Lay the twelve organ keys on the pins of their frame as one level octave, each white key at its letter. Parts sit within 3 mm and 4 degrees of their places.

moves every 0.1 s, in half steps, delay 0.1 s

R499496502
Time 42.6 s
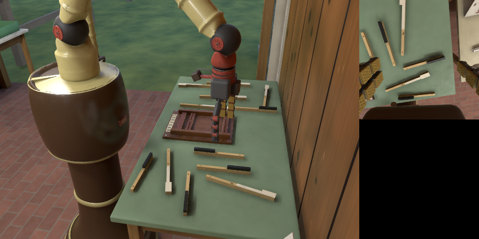C531 R526631451500600500465500406132e456501500

B500504500
B501515500
B501530500
R502496512 B502543500
B502552500
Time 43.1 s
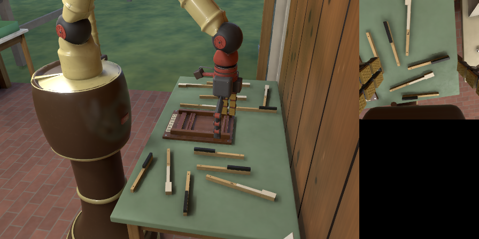C531 R529631458500600501465501407132e458501507

B502558501
B502559501
B503554500
B502546500
B501535501
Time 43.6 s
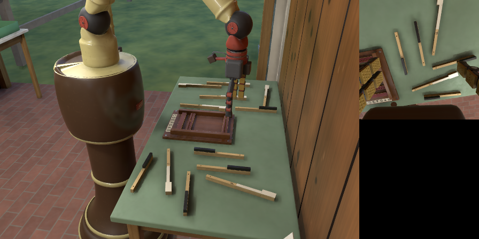C531 R541631487500600500465500406132e470501533

B501520500
hold
hold
hold
hold
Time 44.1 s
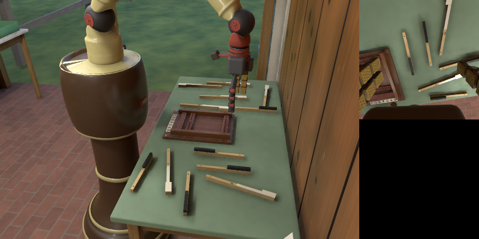C531 R543631492500600500465500406132e473501542

hold
hold
hold
hold
hold
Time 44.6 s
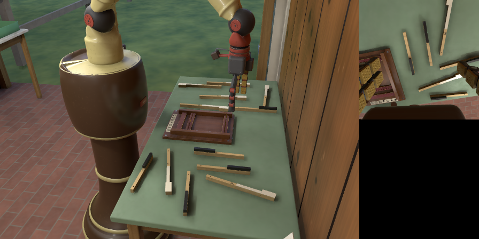C531 R544631493500600500465500406132e473501542

R498500501
R499508502e509522495
R499522502e507536496
R497538503e509548495
R496546501e511554495
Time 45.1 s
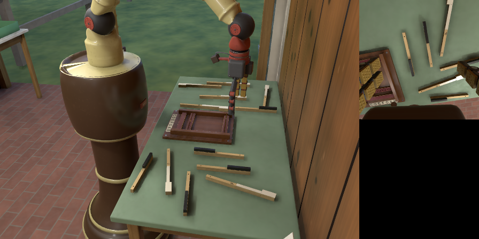C531 R543635493500600500465500406132e474504542

R498548501e511556495
R499542502e509554495
R499540502e510552497
R497538503e507550496
R496538501e507550496
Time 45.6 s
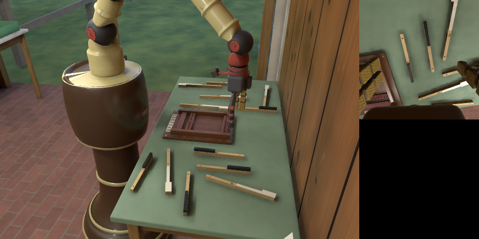C531 R543648493500600500465500406132e474516542

R498536501e509550495
R498536501e509548495
R499534502e508546498
R499536502e508548498
R499532502e508548498
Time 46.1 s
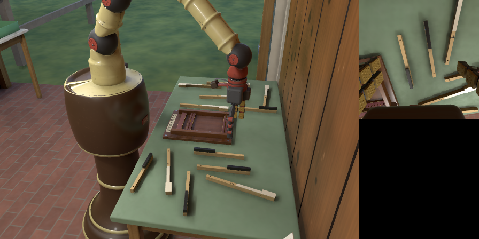C531 R543659493500600500465500406132e474526542

R498522501e504542499
hold
hold
hold
hold
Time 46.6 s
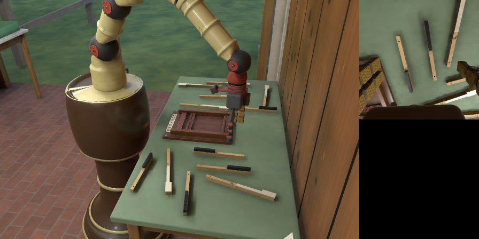C531 R543663493500600500465500406132e473533542

hold
R498498509500500500460
R498498520500500500460
R495500545500498500460
R493502575
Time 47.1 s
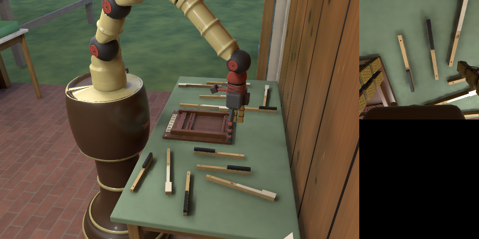C531 R543663495500600500465500406132e473532543

R491506603500498500500
R491506622500496500460
R490508628500496500460
R490508628502496499460
R488508629502496499460
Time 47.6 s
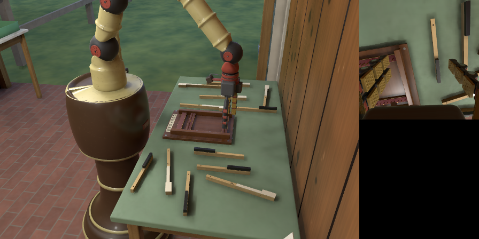C531 R542666525500600499467499405103e472526557

R488508629502496499460
R488508629502496499460
R490508626502496501460
R490508626502496501460
R490508626
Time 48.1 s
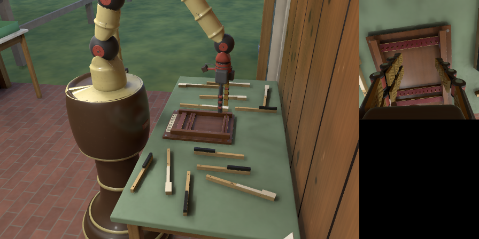C531 R540669560500600499471499404057e471522573

R488508627504498499500
R490506628504496499500
R488508627502496499500
R490508628502496499500
R490510628
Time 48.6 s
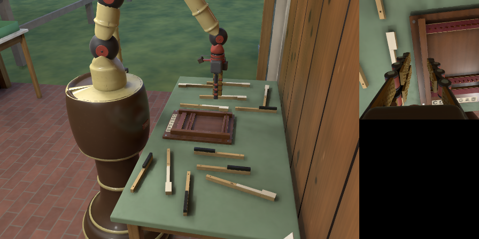C531 R537672595500600499474499404031e471522590

R490508628504496501500
R490508626
R490508626502496499500
R490508628502496499500
R490508628502496499500
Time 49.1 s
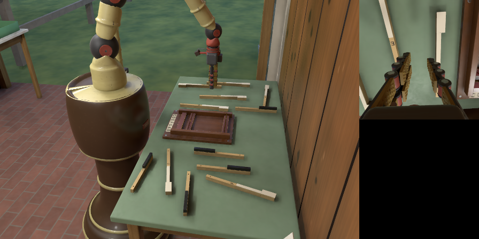C531 R536675629500600499477499403031e472525607

R490508628504496499500
R490508628
R492508626502498501500
R492508621502496499500
R491510603
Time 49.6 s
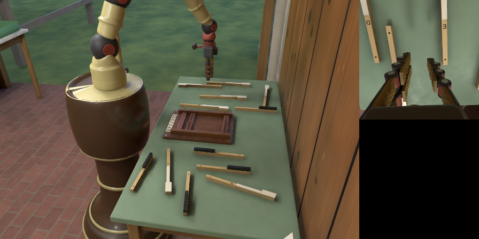C531 R534678664500600498480498402031e473531625

R492512578504498499500
R497526545
R499536519
R499532504
R500518500
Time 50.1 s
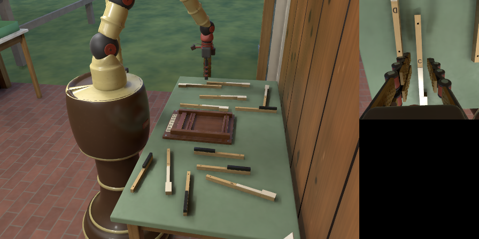C531 R533685678500600499481499402031e475539636

R498506499
hold
hold
hold
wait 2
R498494499
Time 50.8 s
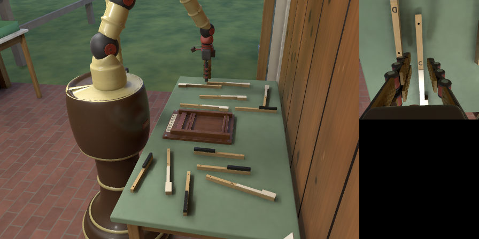C531 R533687679500600500481500402031e476540636

R496492499
hold
hold
hold
R497514497
R494532495
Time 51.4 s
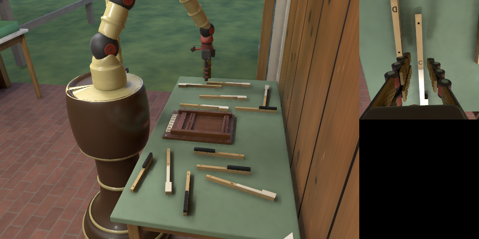C531 R533687679500600500481500402031e475540636

R493540496
R495536497500498500500
R496524499
R498514499
R498504499
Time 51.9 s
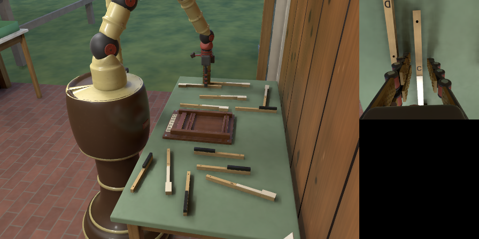C531 R532696678500600500482500402031e479546639

hold
hold
R498496499500500500469
hold
hold
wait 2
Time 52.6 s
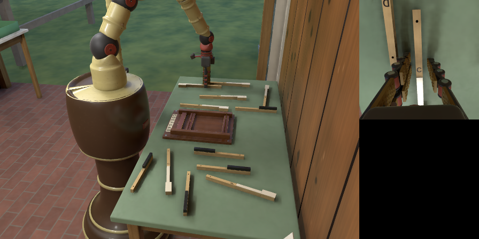C531 R532697678500600500482500402031e479546639

hold
hold
hold
hold
hold
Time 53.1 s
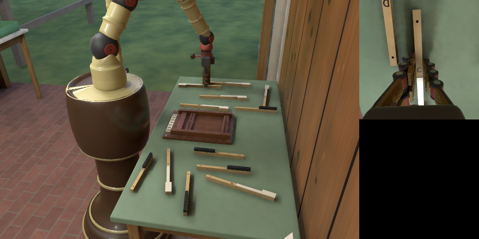C531 R532697678500600500482500402012e479546639

hold
hold
R498488499
R498476499
R498450499
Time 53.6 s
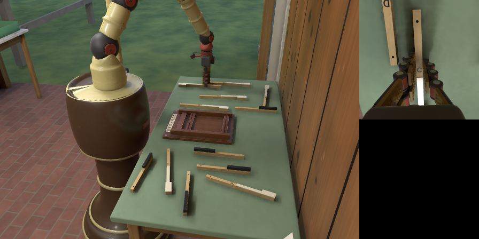C531 R532696678500600500482500402012e479546639

R499428496
R499416482
R499420461
R497442428
R499468400
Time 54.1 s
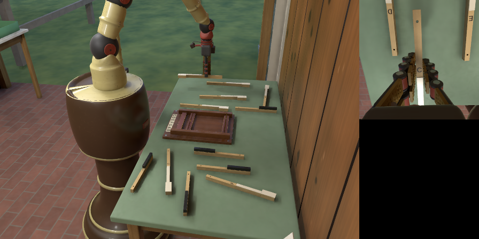C531 R532678672501600500482500402012e472534632

R499488379498502501500
R499494373
R496498370498502501500
R496498370
R498496369
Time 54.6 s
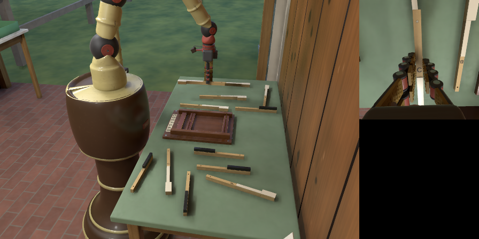C531 R532676640500600501481501402012e470526615

R498496369
R498498367
R498498369
R499496371498502499500
R497498378
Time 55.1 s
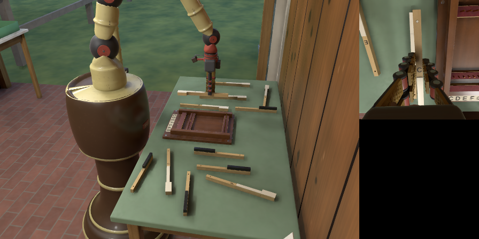C531 R532676605500600501480501402012e470523597

R497502399
R499506425
R498520457
R499532482
R498530494
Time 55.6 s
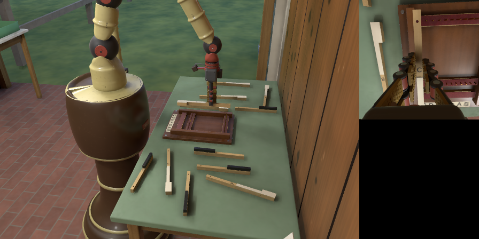C531 R531679584500600500480500402012e471523586

R499518498
hold
hold
hold
R498498499
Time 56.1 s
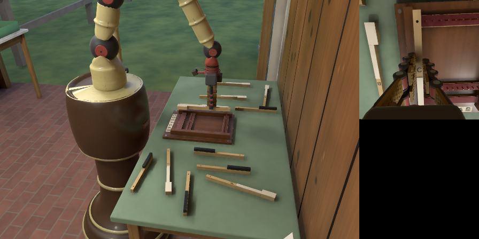C531 R531683584500600500480500402012e474526586

hold
hold
R498500499
R497504497
R499506496
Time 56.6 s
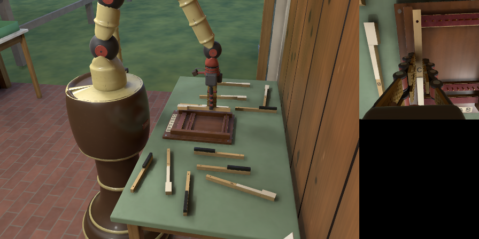C531 R531684584500600500480500402012e474527586

R499504496
R498504499
R496502499
R498502499
R498504499
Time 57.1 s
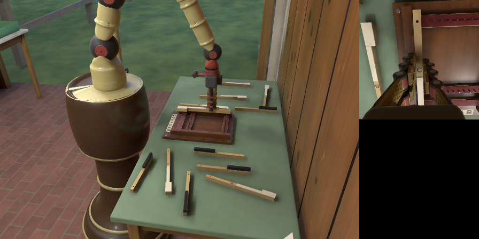C531 R531686584500600500480500402012e475528585

R498508501
R498508501
R498506499
R498506499
R498508499
